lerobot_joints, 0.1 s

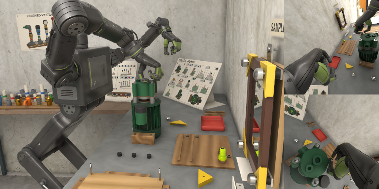R joints 136 31 -110 128 88 -58 76, 371 -28 258, -1 0 -100, 91 42 -1, 7, tips 17 31 106, 18 63 108, 7 44 74, -10 40 66, -21 39 60. L joints 115 86 -79 114 118 -75 4, 371 296 338, 0 -26 -97, -82 55 -15, 8, tips 18 -30 106, 18 -64 108, 6 -44 74, -10 -40 66, -22 -39 60. Torso joints 325. Base. Camera 723 -1034 487, -36 90 -25, 93 36 -5
{"right_j1.pos": 136.1, "right_j2.pos": 30.9, "right_j3.pos": -110.3, "right_j4.pos": 128.3, "right_j5.pos": 88.0, "right_j6.pos": -58.2, "right_j7.pos": 75.8, "right_grip.pos": 8, "right_thumb_x.pos": 17.4, "right_thumb_y.pos": 31.2, "right_thumb_z.pos": 106.0, "right_index_x.pos": 17.7, "right_index_y.pos": 63.2, "right_index_z.pos": 107.7, "right_middle_x.pos": 6.6, "right_middle_y.pos": 43.8, "right_middle_z.pos": 73.7, "right_ring_x.pos": -10.1, "right_ring_y.pos": 40.1, "right_ring_z.pos": 65.7, "right_little_x.pos": -21.4, "right_little_y.pos": 39.1, "right_little_z.pos": 59.5, "left_j1.pos": 114.8, "left_j2.pos": 86.3, "left_j3.pos": -79.5, "left_j4.pos": 114.4, "left_j5.pos": 118.5, "left_j6.pos": -75.2, "left_j7.pos": 4.0, "left_grip.pos": 9, "left_thumb_x.pos": 17.8, "left_thumb_y.pos": -30.3, "left_thumb_z.pos": 106.3, "left_index_x.pos": 17.9, "left_index_y.pos": -63.9, "left_index_z.pos": 107.9, "left_middle_x.pos": 6.0, "left_middle_y.pos": -43.6, "left_middle_z.pos": 74.0, "left_ring_x.pos": -9.8, "left_ring_y.pos": -40.1, "left_ring_z.pos": 66.1, "left_little_x.pos": -21.5, "left_little_y.pos": -39.4, "left_little_z.pos": 60.0, "t1.pos": 324.9, "forward.pos": 0.0, "left.pos": 0.0, "turn_left.pos": 0.0}

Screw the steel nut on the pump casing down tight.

{"right_j1.pos": 130.7, "right_j2.pos": 37.1, "right_j3.pos": -108.0, "right_j4.pos": 126.4, "right_j5.pos": 93.0, "right_j6.pos": -51.0, "right_j7.pos": 49.4, "right_grip.pos": 8, "right_thumb_x.pos": 18.0, "right_thumb_y.pos": 30.9, "right_thumb_z.pos": 106.0, "right_index_x.pos": 17.7, "right_index_y.pos": 62.5, "right_index_z.pos": 107.7, "right_middle_x.pos": 6.5, "right_middle_y.pos": 43.9, "right_middle_z.pos": 73.0, "right_ring_x.pos": -10.1, "right_ring_y.pos": 40.2, "right_ring_z.pos": 65.4, "right_little_x.pos": -21.3, "right_little_y.pos": 39.1, "right_little_z.pos": 59.8, "left_j1.pos": 114.8, "left_j2.pos": 86.4, "left_j3.pos": -79.5, "left_j4.pos": 114.3, "left_j5.pos": 118.5, "left_j6.pos": -75.2, "left_j7.pos": 3.8, "left_grip.pos": 9, "left_thumb_x.pos": 17.7, "left_thumb_y.pos": -30.3, "left_thumb_z.pos": 106.6, "left_index_x.pos": 17.9, "left_index_y.pos": -63.7, "left_index_z.pos": 107.8, "left_middle_x.pos": 5.9, "left_middle_y.pos": -43.7, "left_middle_z.pos": 73.5, "left_ring_x.pos": -9.8, "left_ring_y.pos": -40.2, "left_ring_z.pos": 65.8, "left_little_x.pos": -21.3, "left_little_y.pos": -39.4, "left_little_z.pos": 59.5, "t1.pos": 324.8, "forward.pos": 0.1, "left.pos": 0.1, "turn_left.pos": 0.0}
